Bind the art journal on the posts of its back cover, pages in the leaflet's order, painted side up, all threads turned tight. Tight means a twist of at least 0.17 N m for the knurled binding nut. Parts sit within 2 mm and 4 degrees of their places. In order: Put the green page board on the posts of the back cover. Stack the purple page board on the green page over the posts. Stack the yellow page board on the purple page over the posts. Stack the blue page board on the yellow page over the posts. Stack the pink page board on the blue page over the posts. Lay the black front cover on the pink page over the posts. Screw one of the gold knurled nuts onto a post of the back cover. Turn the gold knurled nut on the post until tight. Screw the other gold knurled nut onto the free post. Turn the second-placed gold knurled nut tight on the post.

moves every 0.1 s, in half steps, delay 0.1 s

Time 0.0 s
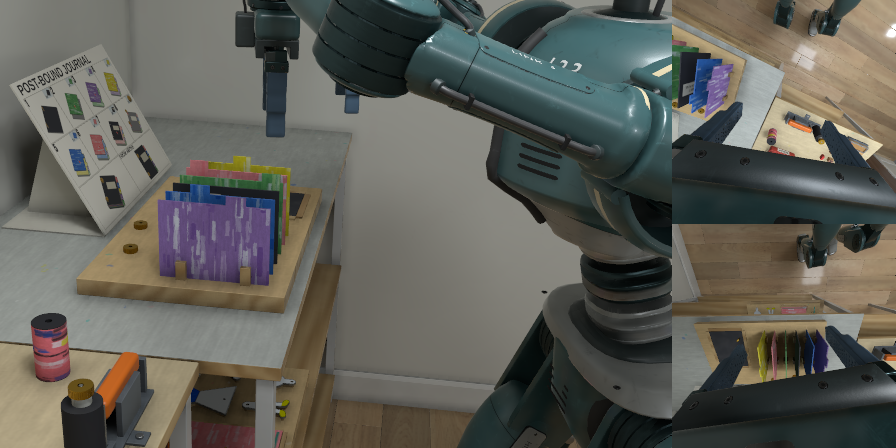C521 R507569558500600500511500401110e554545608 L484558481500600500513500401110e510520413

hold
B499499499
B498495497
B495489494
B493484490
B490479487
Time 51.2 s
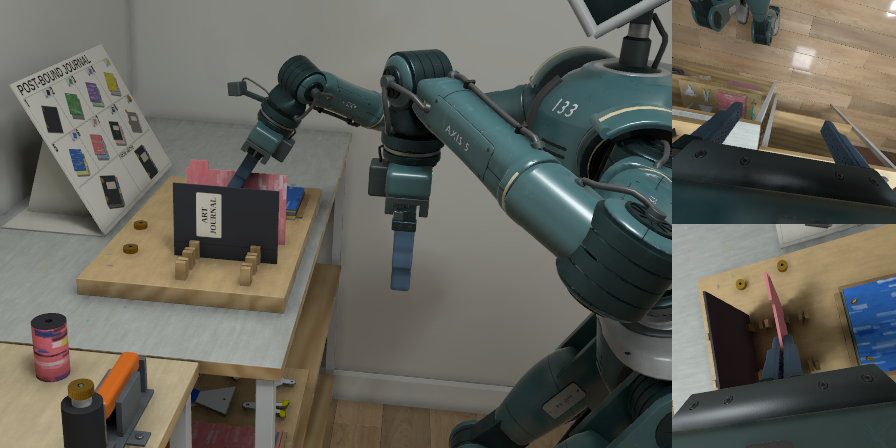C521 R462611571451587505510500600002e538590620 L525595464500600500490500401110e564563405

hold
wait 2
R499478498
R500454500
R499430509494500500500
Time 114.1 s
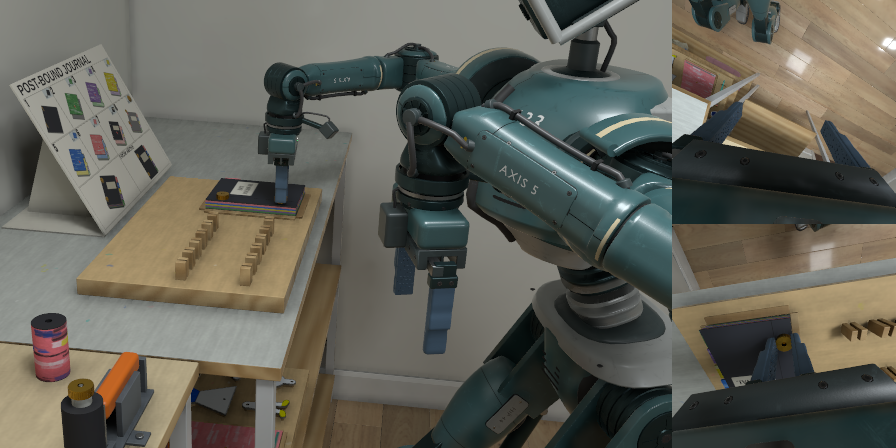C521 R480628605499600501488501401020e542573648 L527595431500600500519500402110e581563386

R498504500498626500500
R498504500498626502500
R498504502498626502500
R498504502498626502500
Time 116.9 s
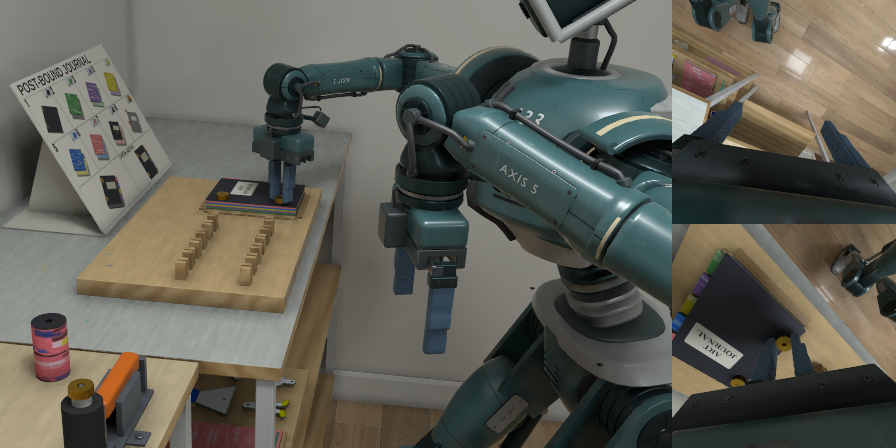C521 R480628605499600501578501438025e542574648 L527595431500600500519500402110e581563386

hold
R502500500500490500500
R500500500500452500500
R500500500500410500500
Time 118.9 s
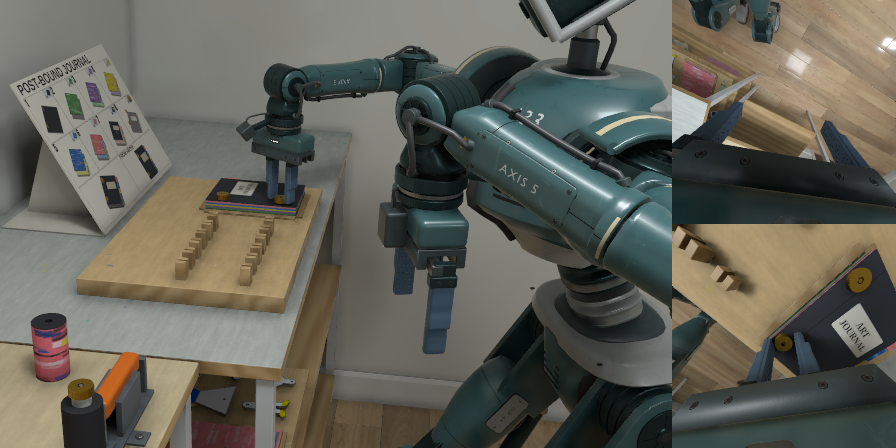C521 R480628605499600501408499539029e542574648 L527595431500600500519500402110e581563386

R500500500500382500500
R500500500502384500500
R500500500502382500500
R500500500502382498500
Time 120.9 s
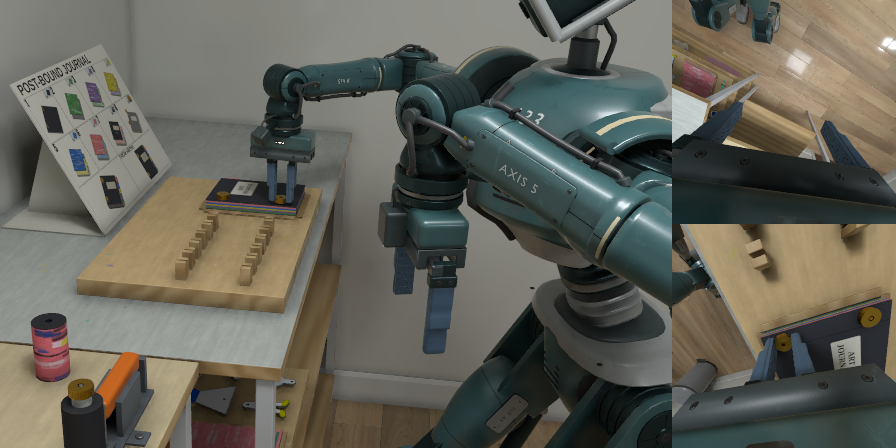C521 R480628605500600501408499539022e542574648 L527595431500600500519500402110e581563386

R498500500498618502500
R498500500500618502500
R498500500500618502500
R498500500500620502500
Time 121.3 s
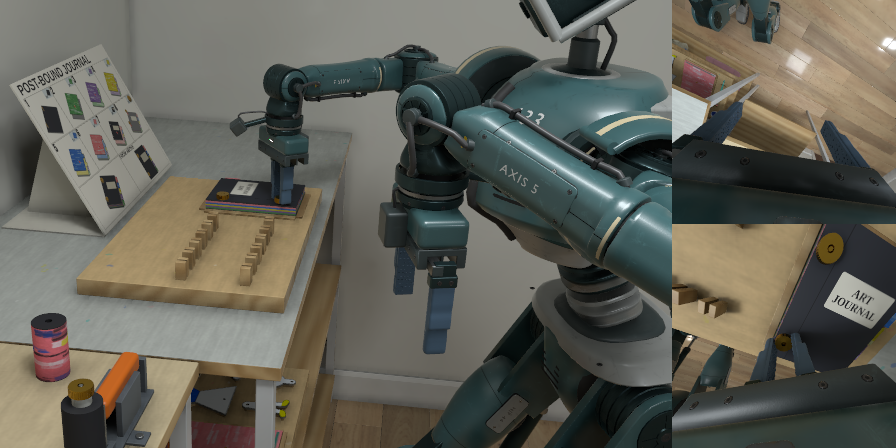C521 R480628605500600500468499595022e542574648 L527595431500600500519500402110e581563386

R498500500500620502500
R498500500498618502500
R498500500498618502500
R498500500498618500500
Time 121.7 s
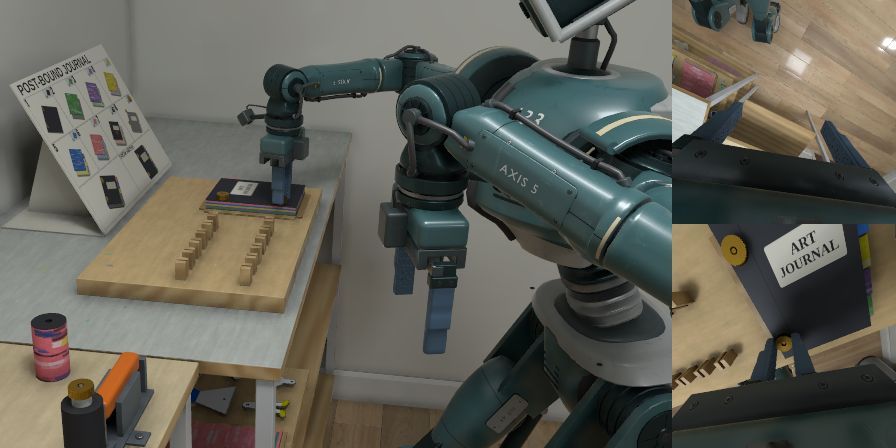C521 R480628605499600501550500586022e542574648 L527595431500600500519500402110e581563386

R498500500498618500500
R498500500498620502500
R498500502500620502500
R498500502498618502500
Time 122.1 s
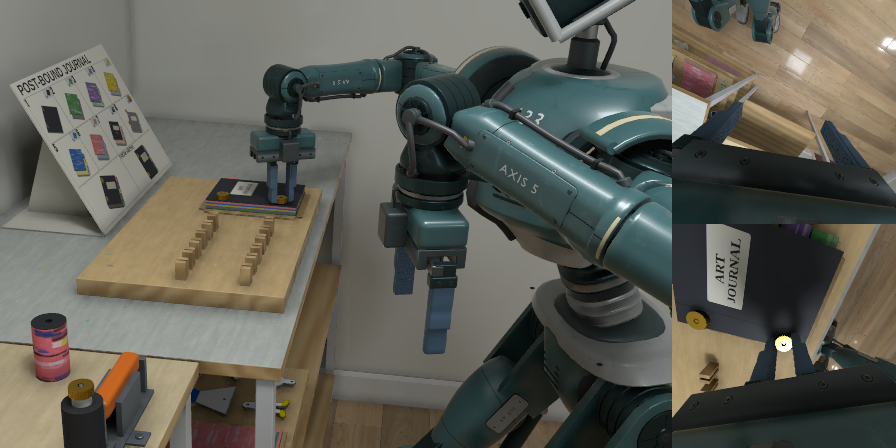C521 R480628605500600501596500529022e542574648 L527595431500600500519500402110e581563386

R500500502498618502500
R500500502500610502500e502492504
R500500502500572500500
R500500500500530500500
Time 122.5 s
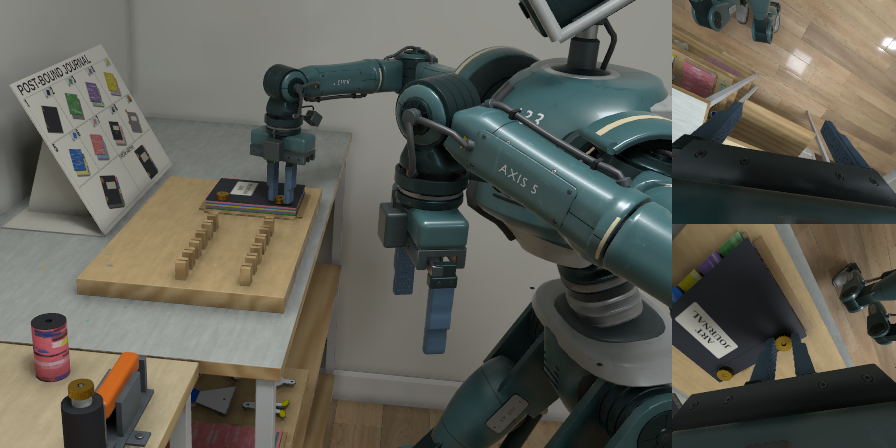C521 R480628605499600500586501450022e542574648 L527595431500600500519500402110e581563386

hold
hold
R500500502500498500510
R500500502500498500507
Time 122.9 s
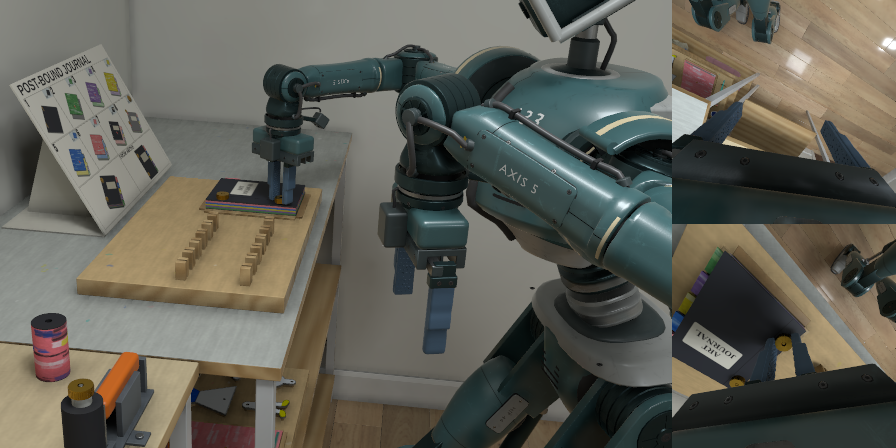C521 R480628605499600500579501439022e542574648 L527595431500600500519500402110e581563386

R500500500
hold
R500500498500492500500
R500500500500454500500
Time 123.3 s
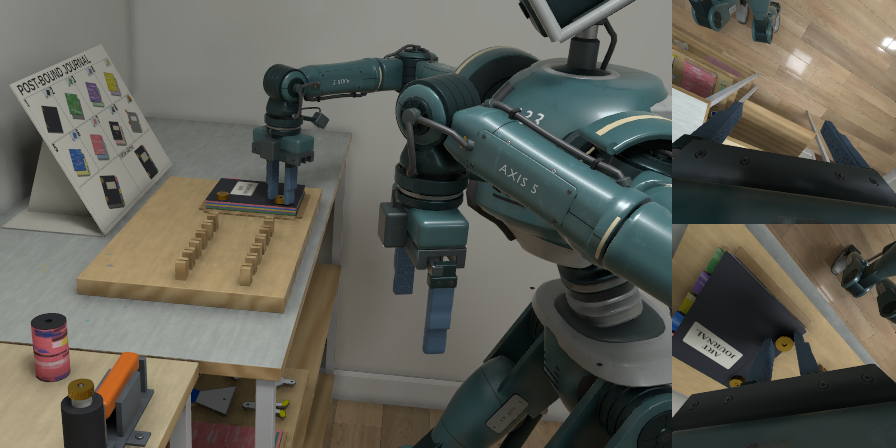C521 R480628605499600500580501439029e542574648 L527595431500600500519500402110e581563386

R500500500502410500500
R500500500502388500500
R500500500500382500500
R500500500500382500500
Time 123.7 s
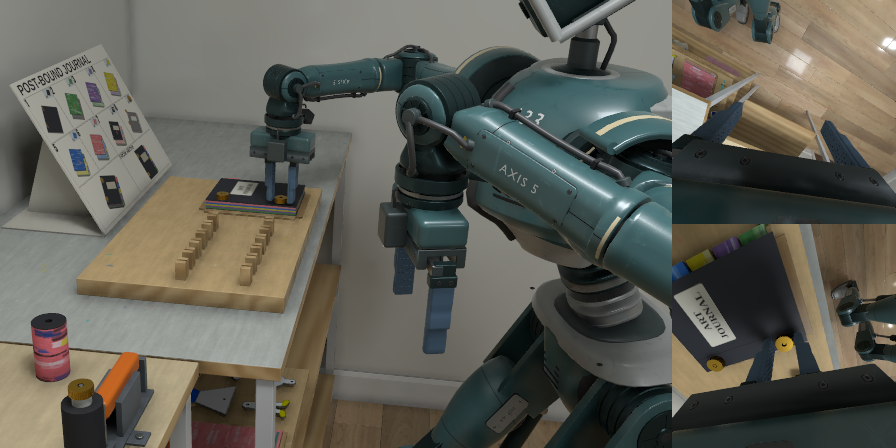C521 R480628605499600501600501498029e542574648 L527595431500600500519500402110e581563386

R500500500502382500500
R500500500502380500500
R500500500502380500500
R500500500500382500500
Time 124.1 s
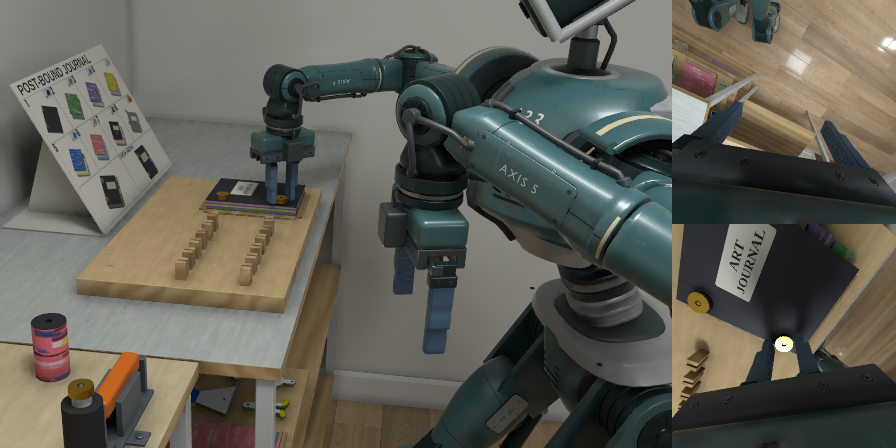C521 R480628605499600501575500567029e542574648 L527595431500600500519500402110e581563386

R500500500500382500500
R500500500500382500500
R500500500502382500500
R500500500502382500500
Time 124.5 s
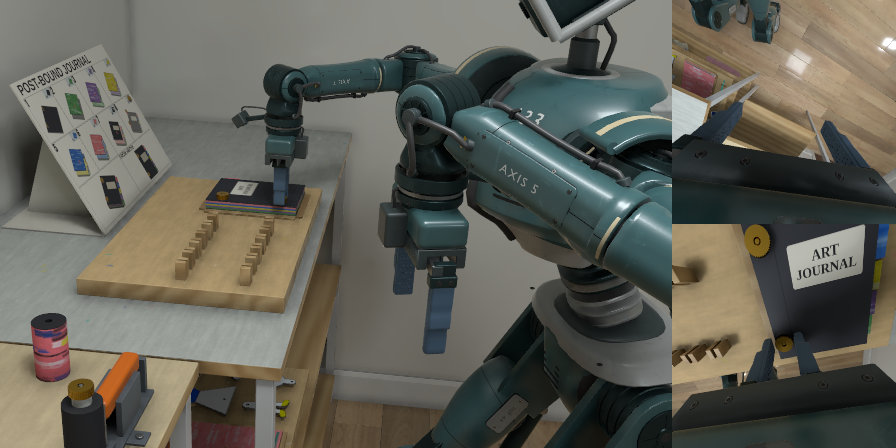C521 R480628605499600500499500600029e542574648 L527595431500600500519500402110e581563386

R500500500502380500500
R500500500500382500500
R500500500500382500500
R500500500502382500500e498492502
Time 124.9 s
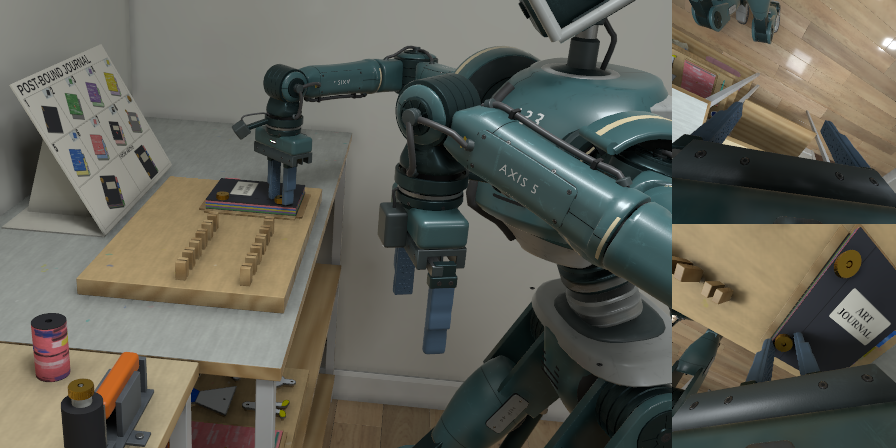C521 R480628605499600500418499557029e543574648 L527595431500600500519500402110e581563386

R500500500502382500500
R500498500502382500500
R500500500502382498500
R500500500500382498500
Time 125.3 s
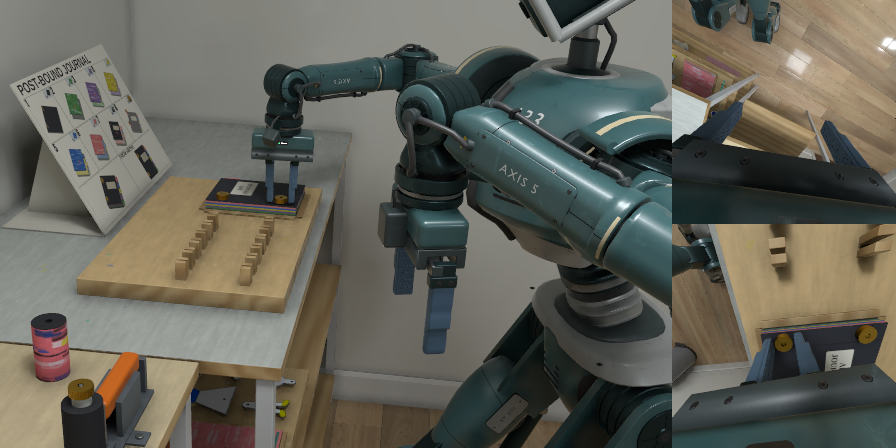C521 R480628605499600501401499486029e542573648 L527595431500600500519500402110e581563386

R500500500500382500500
R500500500500380500500
R500500500502390500471
R500500500502430500500
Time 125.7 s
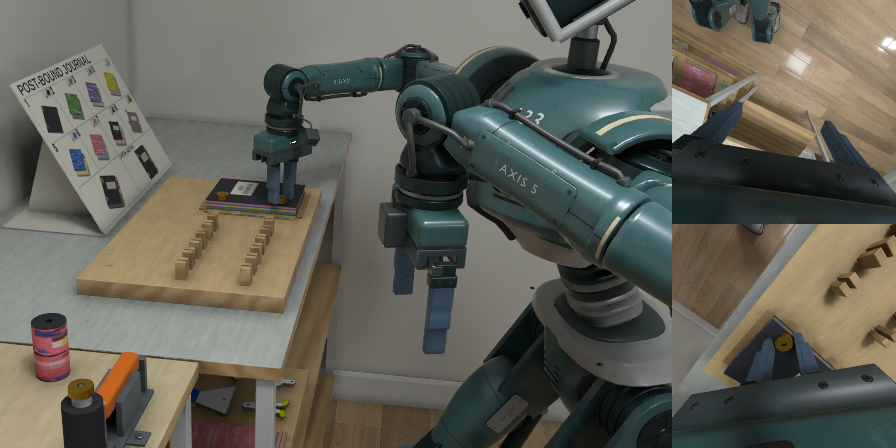C521 R480628605499600500454500411029e542574648 L527595431500600500519500402110e581563386

R500500500500472500500
hold
R500500500500508500500
R500500500500548500500
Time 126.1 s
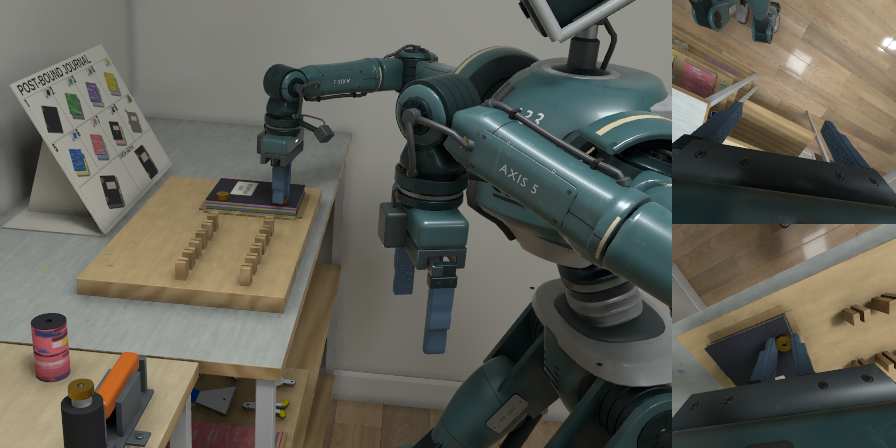C521 R480628605499600500474500403020e542574648 L527595431500600500519500402110e581563386

R500500500498590500500
R500500500498614500500
R500500500498618500500
R500500500498620500500
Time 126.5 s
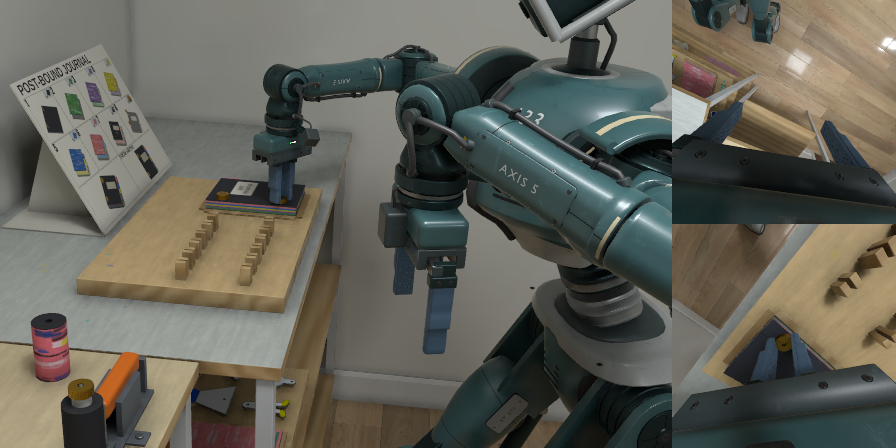C521 R480628605499600501429500430020e542574648 L527595431500600500519500402110e581563386

R500500500498618502500
R500500500498620502500
R500500500498618502500
R500500500498618500500
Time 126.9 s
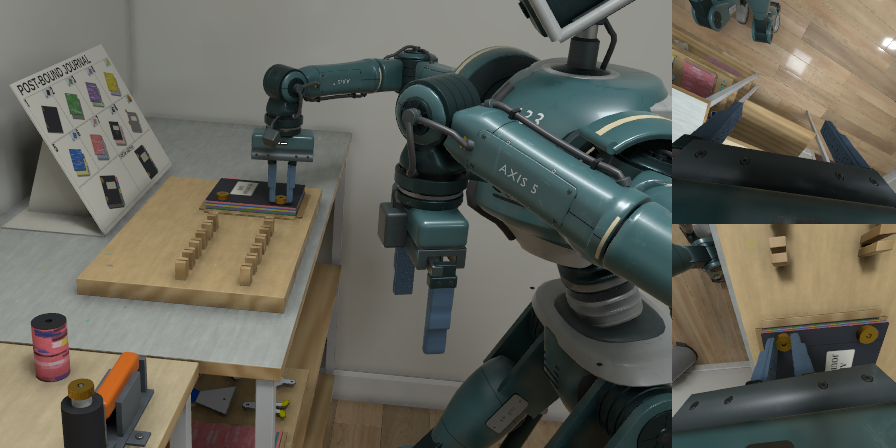C521 R480628605499600501400499508020e542574648 L527595431500600500519500402110e581563386

R498500500500618500500
R498500500500620500500
R498500500500618502500
R500500500498620502500e500492502
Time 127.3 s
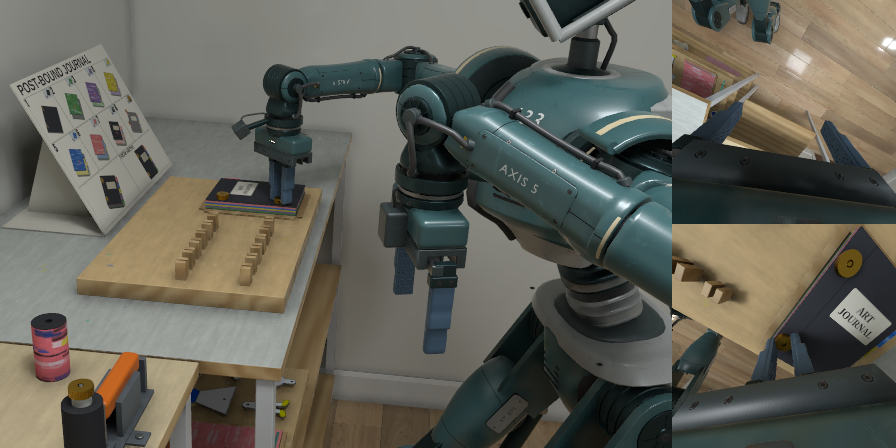C521 R480628605500600501440499580020e542574648 L527595431500600500519500402110e581563386

R500500500498620502500
R498500500498618500500
R498500500498618500500
R498500500498618500500
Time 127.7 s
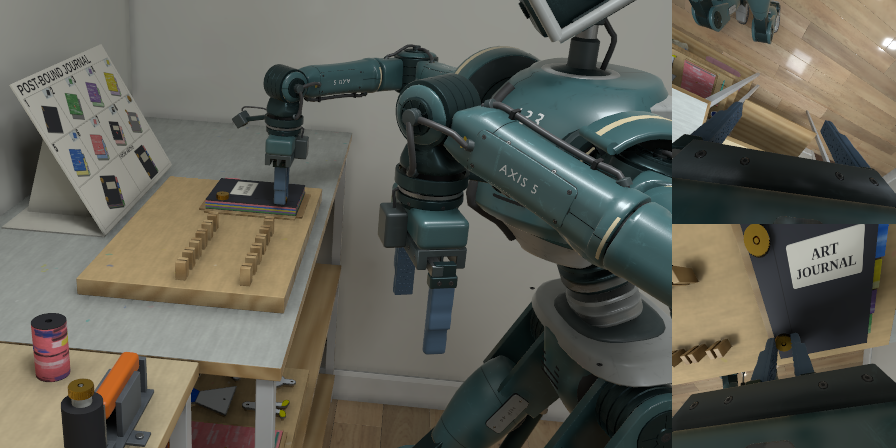C521 R480628605499600501520500598020e542574648 L527595431500600500519500402110e581563386

R500500500500620500500
R500500500498618502500
R500500500498618502500
R500500500498618500500
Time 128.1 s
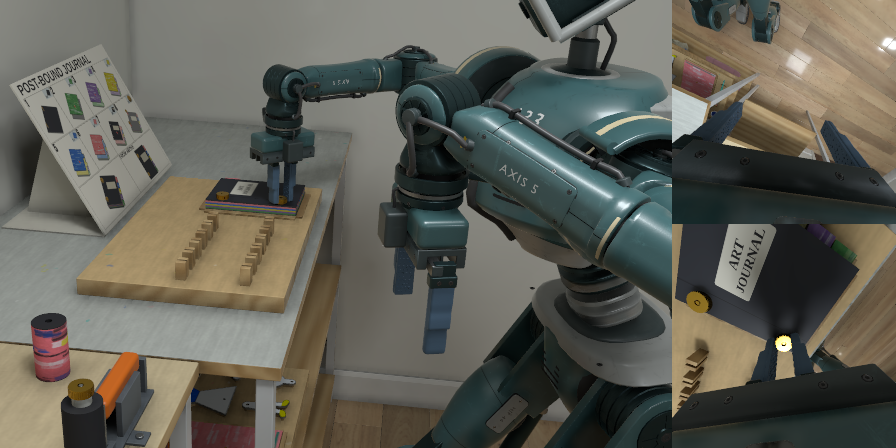C521 R480628605499600500592501540020e542574648 L526595431500600500519500402110e581563386

R500500502498618500500
R500500502498618500500
R500500500500612500500
R500500500500572500500
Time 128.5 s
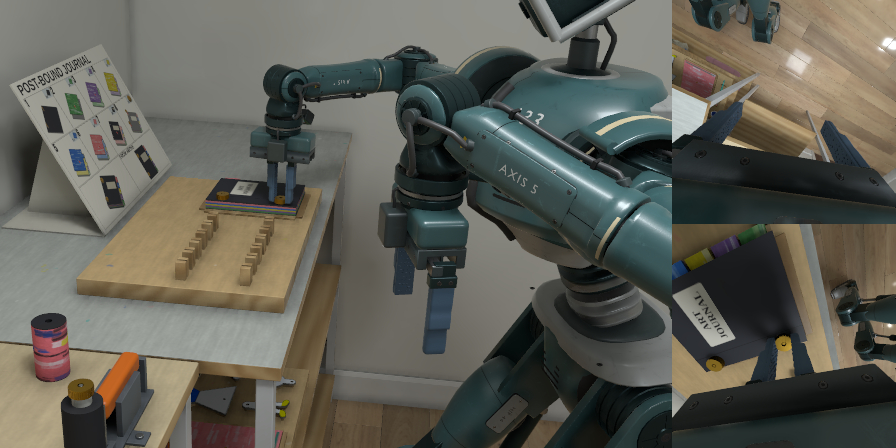C521 R480628605499600500591501458020e542574648 L527595431500600500519500402110e581563386

R500500500500528500500
hold
hold
R500500500500500500510
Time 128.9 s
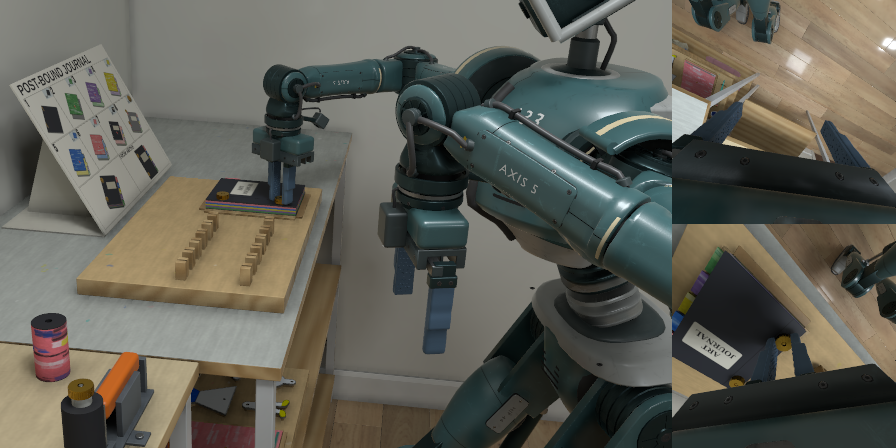C521 R480628605499600500579501439020e542574648 L527595431500600500519500402110e581563386

R500500500500500500509
hold
hold
R500500500500492500500
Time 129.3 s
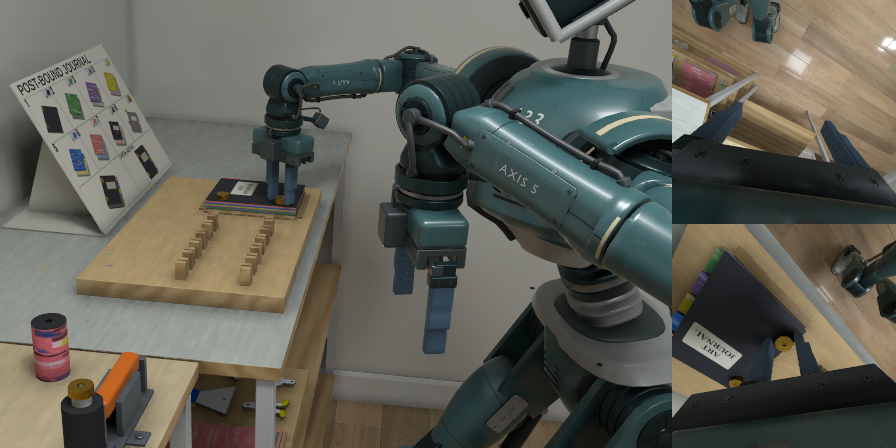C521 R480628605499600500579501439029e542574648 L527595431500600500519500402110e581563386

R500500500500452500500
R500500500500410500500
R500500500502388500500
R500500500502384500500
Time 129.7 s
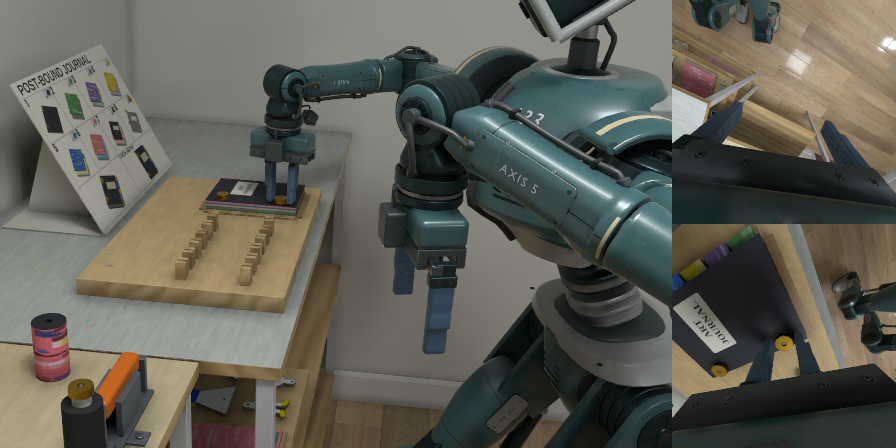C521 R480628605499600500597501477029e542574648 L527595431500600500519500402110e581563386

R500500500500382500500e500494502
R500500500500382500500
R498500500502382500500
R500500500502382500500
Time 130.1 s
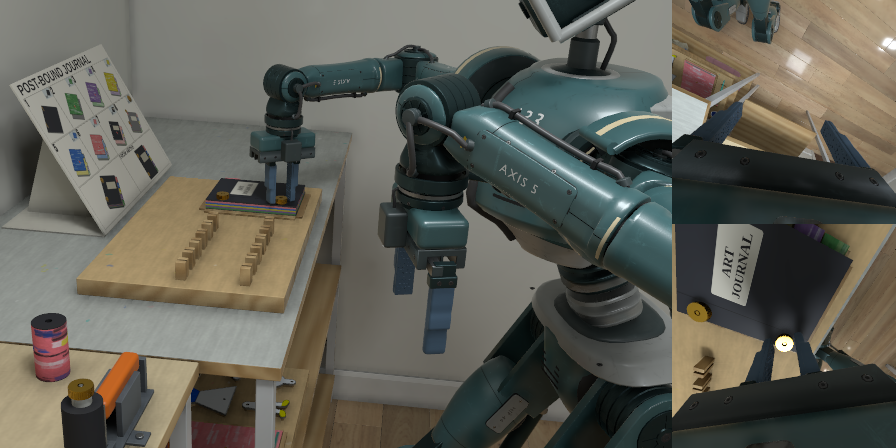C521 R480628605499600500582501558029e542574648 L527595431500600500519500402110e581563386

R500500500500382500500
R500500500500382500500
R500500500502382500500
R500500500502382500500
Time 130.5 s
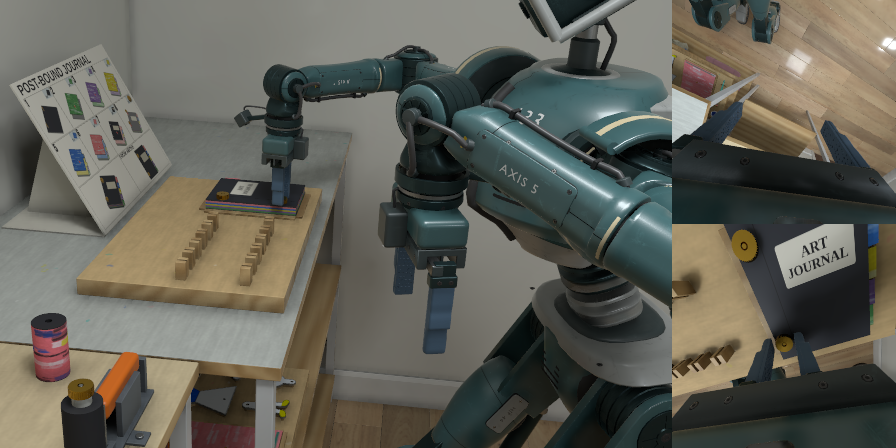C521 R480628605499600500511500599029e542574648 L527595431500600500519500402110e581563386

R500500500500384500500
R500500500500382500500
R500500500502384500500
R500500500502382500500
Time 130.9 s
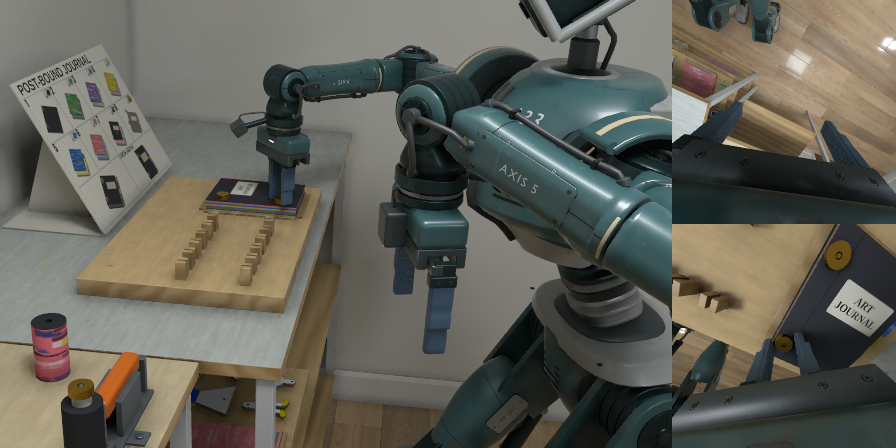C521 R480628605499600501425499567029e542574648 L527595431500600500519500402110e581563386

R500500500502382500500
R500500500500382500500
R500500500500382500500e500494502
R500500500502382500500
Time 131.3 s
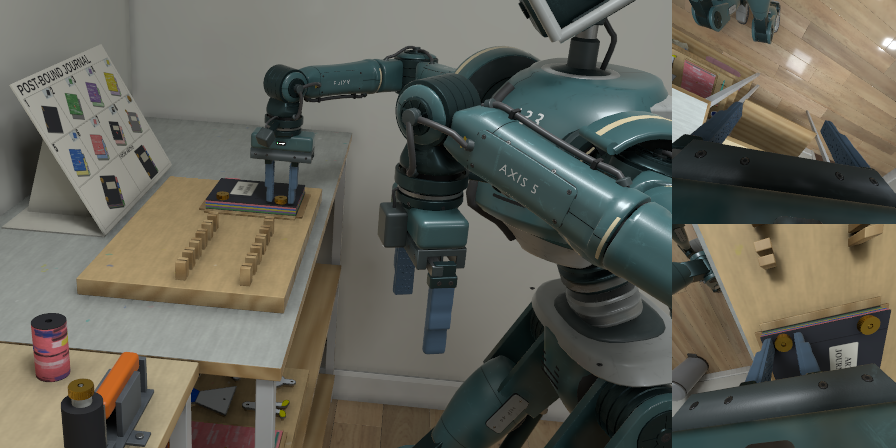C521 R480628605499600500400499499029e542574648 L527595431500600500519500402110e581563386

R500500500502382500500
R500500500502382498500
R500500500502384498500
R500500500500382500500
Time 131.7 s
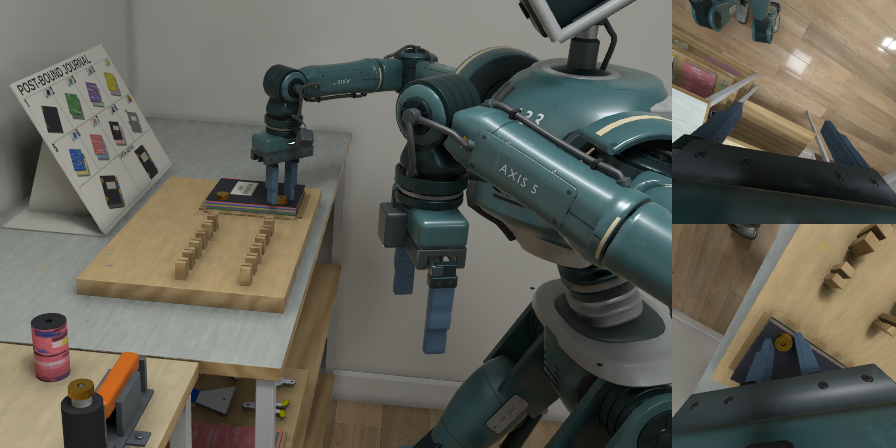C521 R480628605499600501435500424029e542574648 L527595431500600500519500402110e581563386

R500500500500382500500
R500500500502390500471
R500500500502428500500
hold
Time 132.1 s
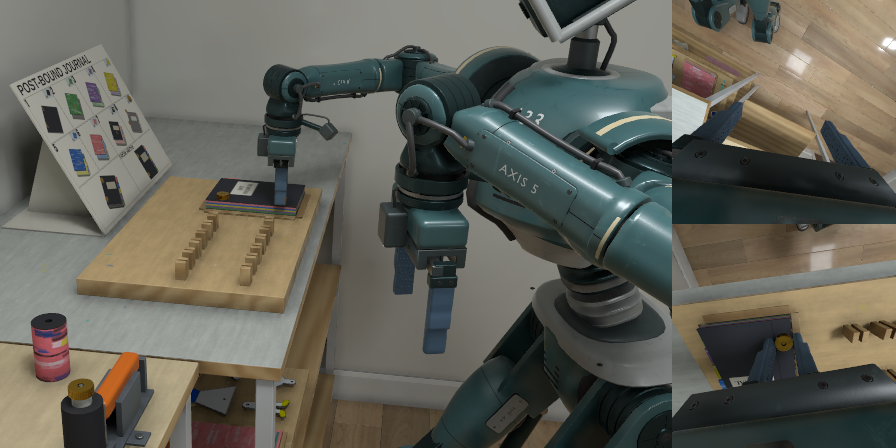C521 R480628605499600501511501401021e542574648 L527595431500600500519500402110e581563386

hold
R500500500500508500500
R500500500500548500500
R500500500498590500500
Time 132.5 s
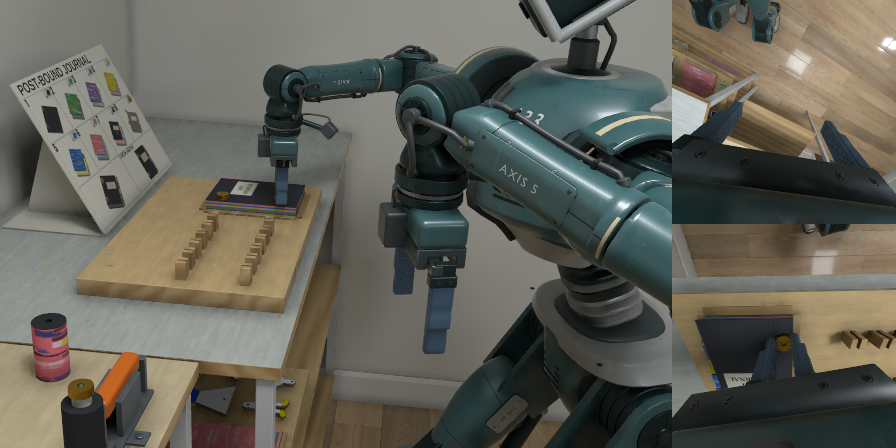C521 R480628605499600501508501400020e542574648 L527595431500600500519500402110e581563386

R500500500498612500500
R500500500498616500500
R500500500498618500500
R500500500498618502500e502492504
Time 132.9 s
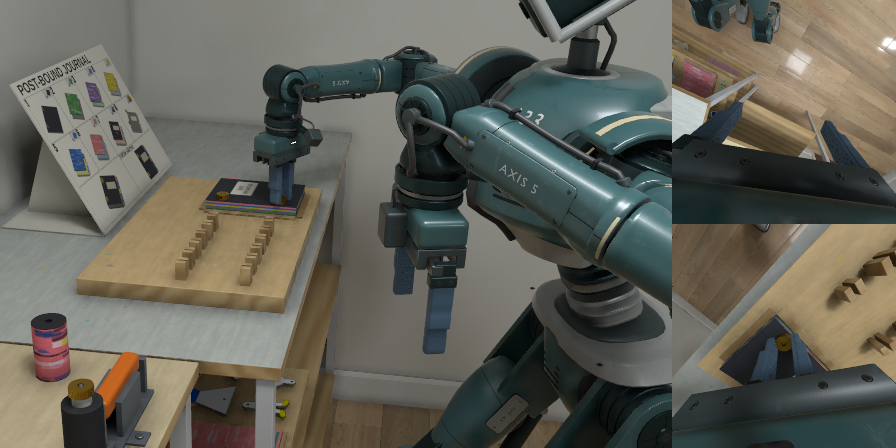C521 R480629605500600501427500432020e542575648 L527595431500600500519500402110e581563386

R500500500498620502500
R500500498498620502500
R500500498498618502500
R500500498498616502500
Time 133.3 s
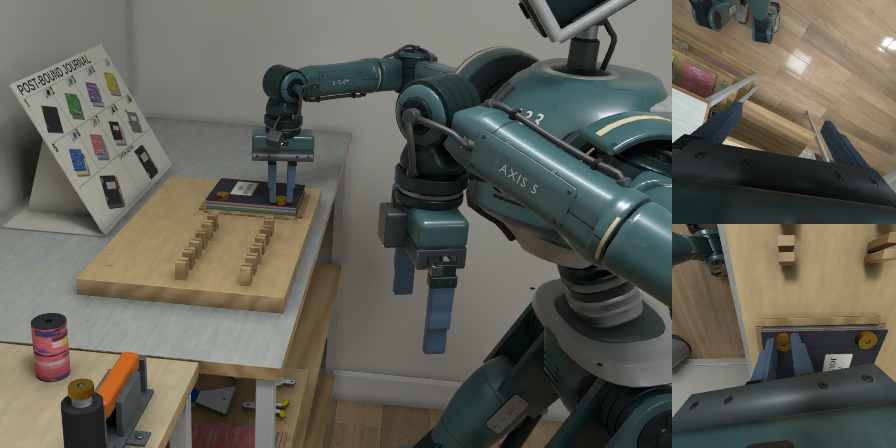C521 R480629605500600501400500510020e542574648 L527595431500600500519500402110e581563386

R500500498498618502500
R498500498498618502500
R498500498498620502500
R498500500498618502500
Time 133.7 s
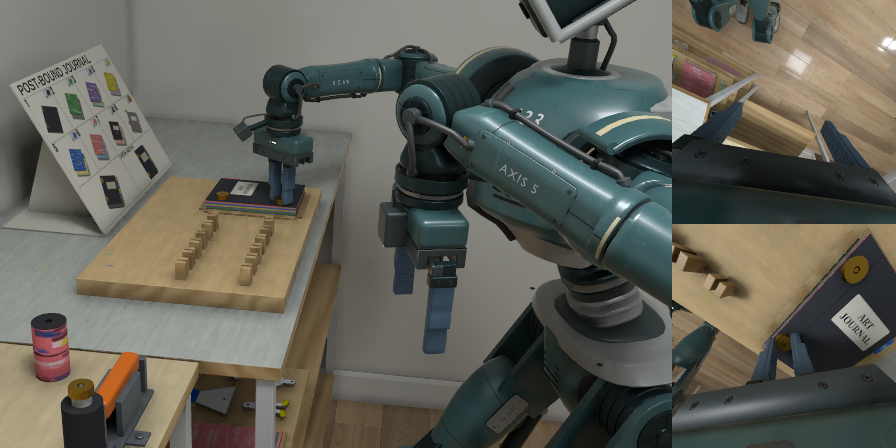C521 R480629605500600501442499581020e542574648 L527595431500600500519500402110e581563386

R498500500498618502500
R498500500500618502500
R498500500500618502500
R498500500498618502500
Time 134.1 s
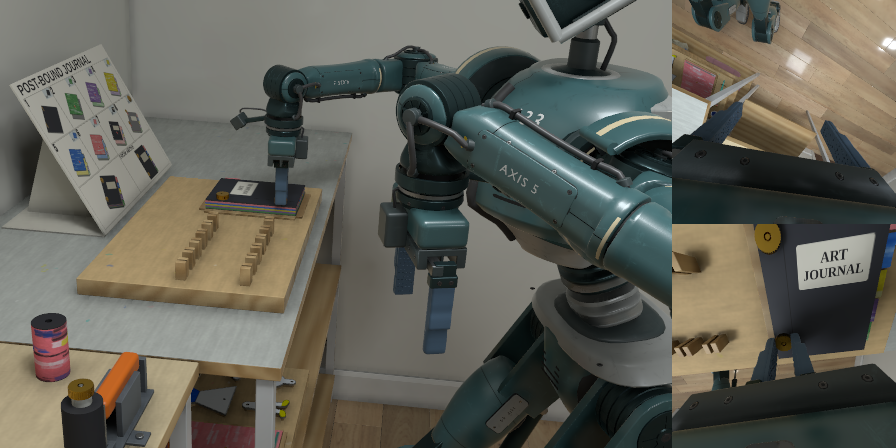C521 R480629605499600501511500599020e542574648 L527595431500600500519500402110e581563386

R498500500498620502500
R498500502498618500500
R498500502498618500500
R498500502500618500500
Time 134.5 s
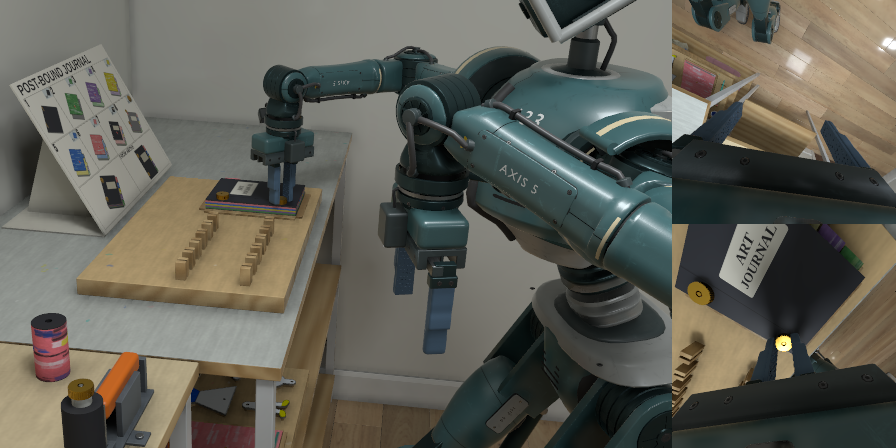C521 R480629605499600500582500558020e542574648 L527595431500600500519500402110e581563386

R498500502500618502500e500494502
R500500502500620502500
R500500502500620502500
R500500502498612500500
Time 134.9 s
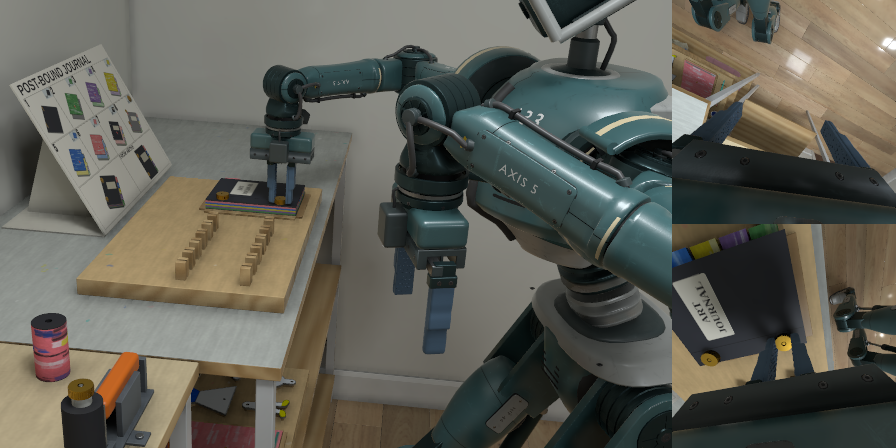C521 R480629605499600501594501467020e542574648 L526595431500600500519500402110e581563386

R500500502498572500500
R500500502500528500500
hold
hold
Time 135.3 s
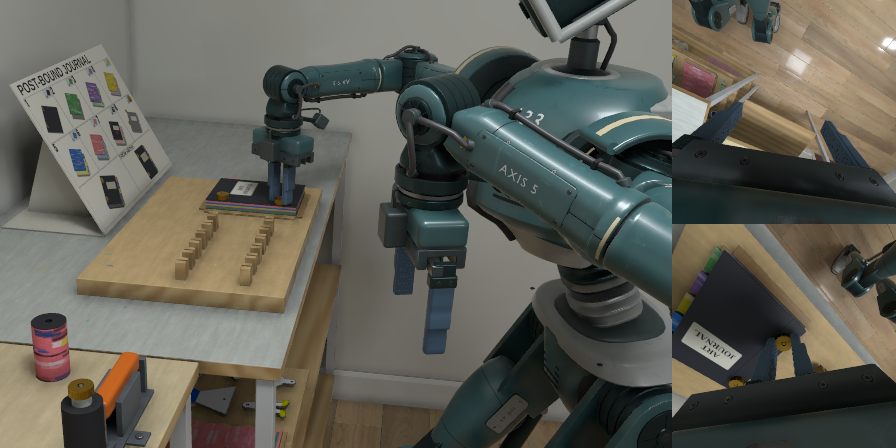C521 R480629605499600500579501439020e542574648 L527595431500600500519500402110e581563386

R500500502500500500510
R500500500500500500509
R500500500
hold
R500500500500492500500
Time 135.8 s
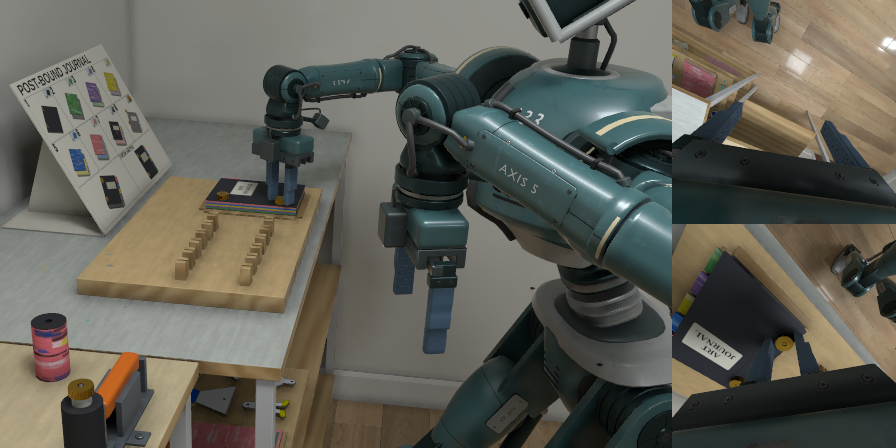C521 R480629605499600500579501439029e542574648 L527595431500600500519500402110e581563386

R500500500500452500500
R500500500502410500500
R500500500502386500500
R500500500500380500500
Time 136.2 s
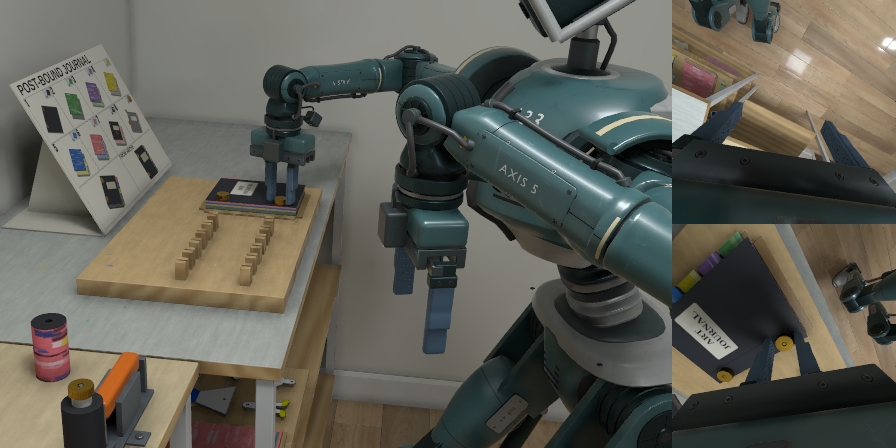C521 R480629605499600500594501467029e542574648 L527595431500600500519500402110e581563386

R500500500500380500500
R500500500502382500500
R500500500502382500500
R500500500500380500500
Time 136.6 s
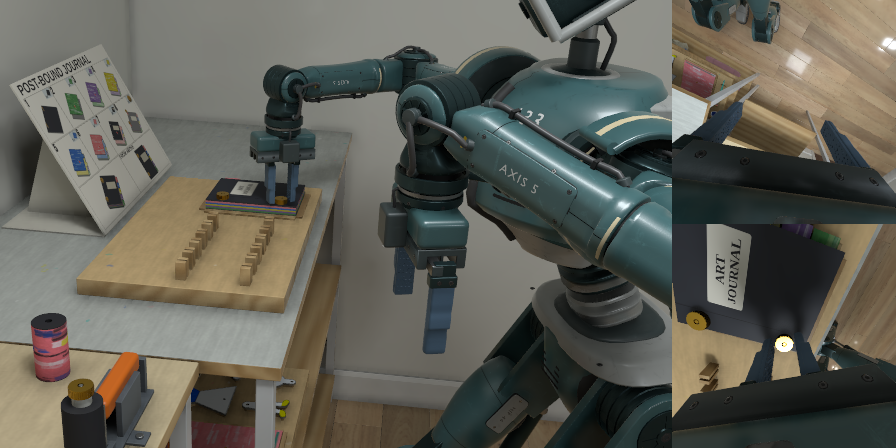C521 R480629605499600501581500558029e542574648 L527595431500600500519500402110e581563386

R500500500500380500500
R500500500502380500500
R500500500502382500500e500496502
R500500500500380500500
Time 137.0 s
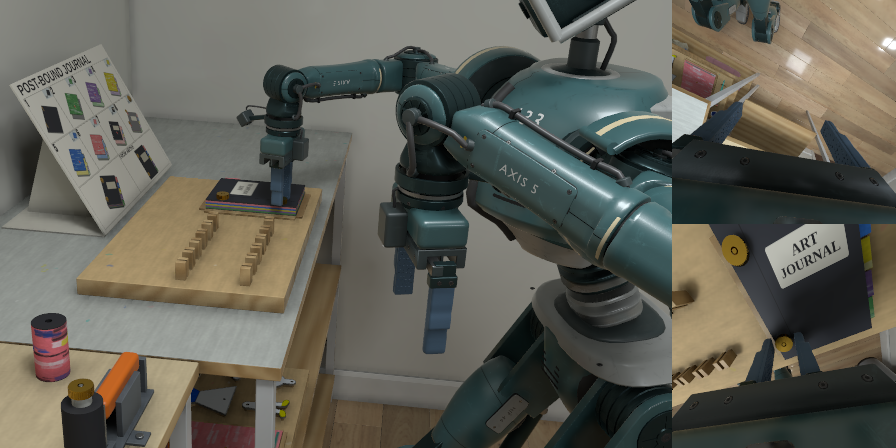C521 R480629605499600501509499600029e542574648 L527595431500600500519500402110e581563386

R500500500500380500500
R500500500502380500500
R500500500502382500500
R500500500500380500500
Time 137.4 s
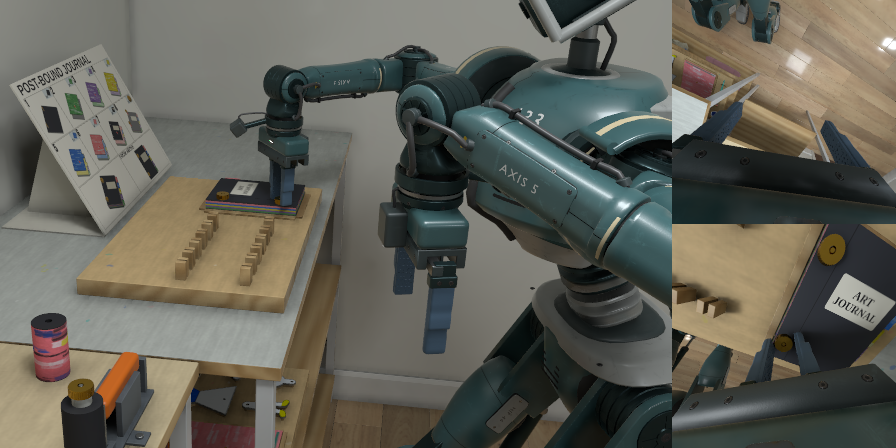C521 R480629605499600501439499579029e542574648 L527595431500600500519500402110e581563386

R500500500500380500500
R500500500502382500500
R500500500502382500500
R500500500502380500500
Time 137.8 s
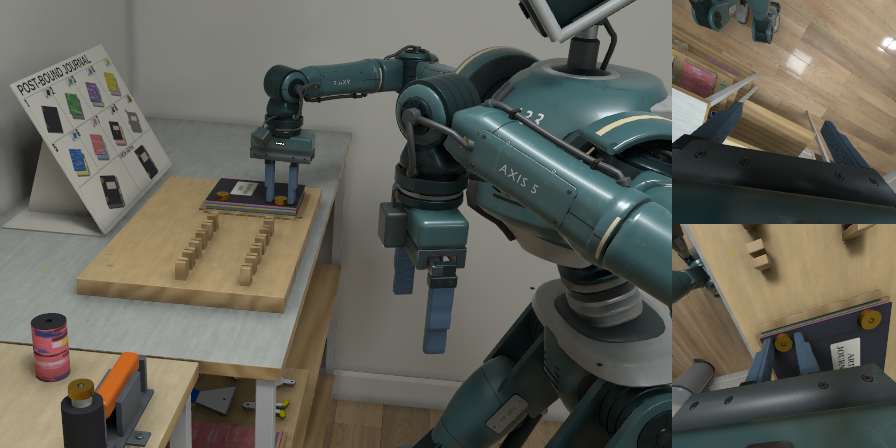C521 R480629605499600500400499506029e542574648 L527595431500600500519500402110e581563386

R500500500502380500500
R500500500502388500471
R500500500500428498500
R500500500500472498500
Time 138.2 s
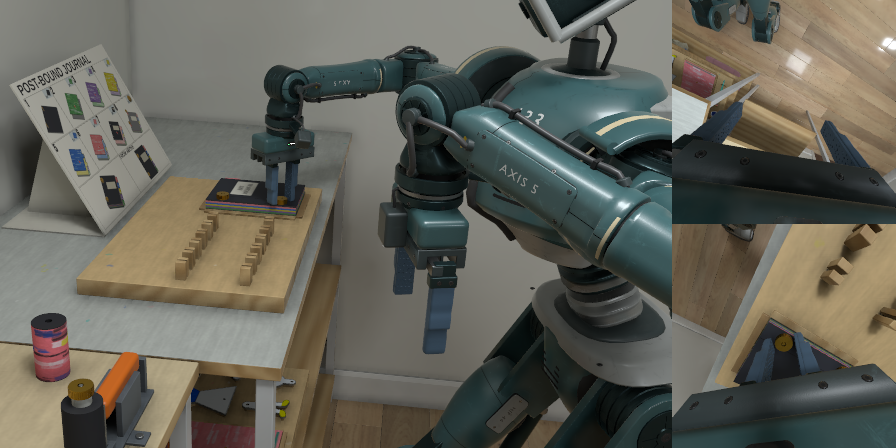C521 R480629605499600501435500424022e542574648 L527595431500600500519500402110e581563386

hold
R500500500500508500500
R500500500500548500500e498492502
R500500500500590500500
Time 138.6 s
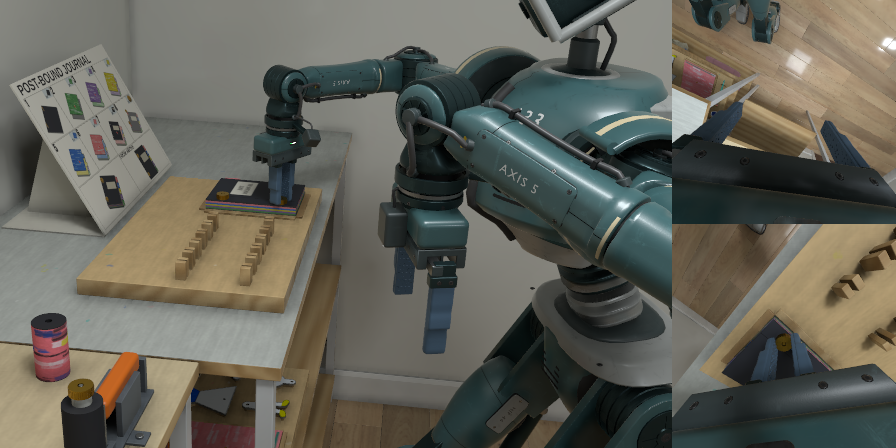C521 R480629605499600500437500422020e542574648 L527595431500600500519500402110e581563386

R500500500500614500500
R500500500498616500500
R500500500498618502500
R500500500498618502500
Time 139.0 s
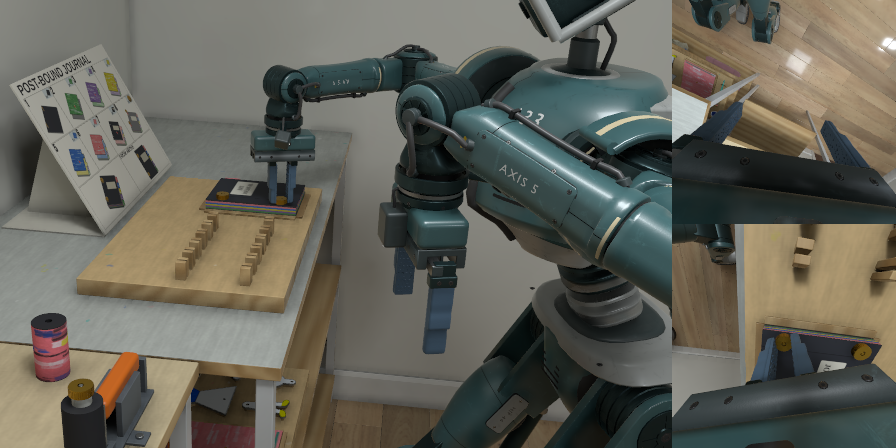C521 R480629605500600500400500493020e542574648 L527595431500600500519500402110e581563386

R500500500498618502500
R498500500500618500500
R498500500500618500500
R498500500498618502500
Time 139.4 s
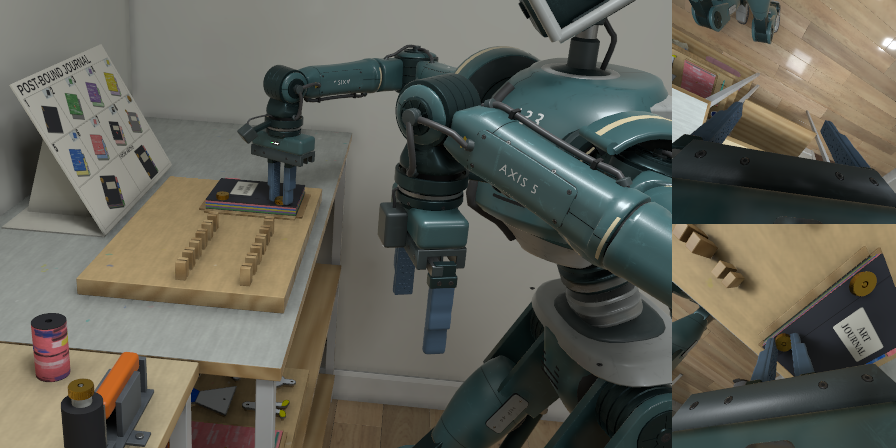C521 R480629605500600501429499571020e542574648 L527595431500600500519500402110e581563386

R500500500498618502500
R500500500498618502500
R500500500500618500500
R500500500498618500500
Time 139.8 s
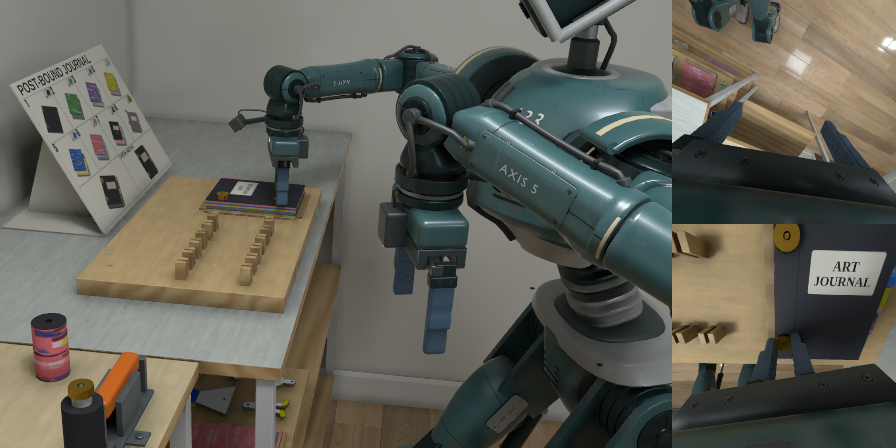C521 R480629605499600501506500600020e542574648 L527595431500600500519500402110e581563386

R498500500498616500500
R498500500498616500500
R500500500498618500500
R500500500498618500500
